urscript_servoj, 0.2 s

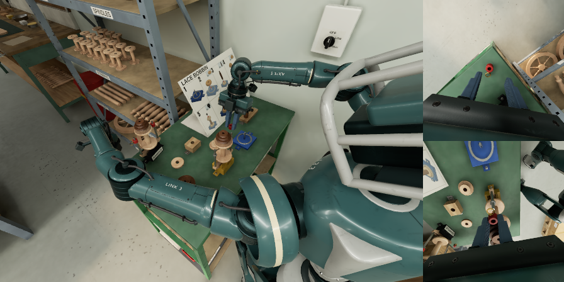R joints 113 -16 -103 52 -47 84 -69, 428 177 205, -17 18 -97, -73 -68 0, 18. L joints 96 64 -108 38 -78 84 52, 460 653 64, 0 -1 -100, 98 -19 0, 48. Torso joints 364. Base. Camera -86 329 711, 66 -10 -74, -19 -98 -4
servoj([1.9792, -0.2775, -1.8022, 0.9071, -0.8201, 1.4683, -1.1979]) # right
rq_move(214) # right
servoj([1.6742, 1.1173, -1.8878, 0.6591, -1.3585, 1.4714, 0.9006]) # left
rq_move(144) # left
set_torso([0.364])
set_base([0.000, 0.000, 0.0000])

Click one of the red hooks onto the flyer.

servoj([1.9677, -0.2789, -1.8096, 0.9167, -0.8266, 1.4485, -1.1840]) # right
rq_move(254) # right
set_base([0.000, 0.000, 0.0002])
